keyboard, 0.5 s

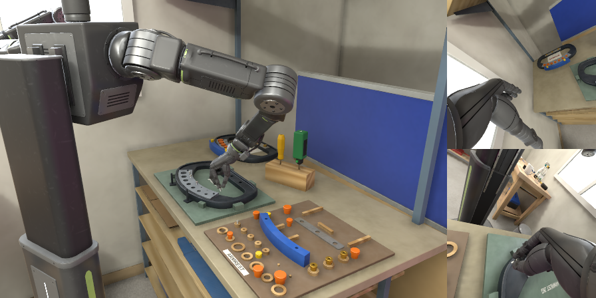R -21 495 1052, 0 100 0, -98 0 18, 2, tips 12 30 105, 20 44 106, 5 46 105, -8 34 54, -17 33 49. L -522 120 1420, 0 100 0, -54 0 -84, 81, tips 13 10 103, 18 -89 104, 3 -90 105, -11 -90 102, -24 -88 86. Base. Camera 609, -1 33 94, 100 2 0

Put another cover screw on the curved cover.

R> a56 f19 w96 k2 l8 x2
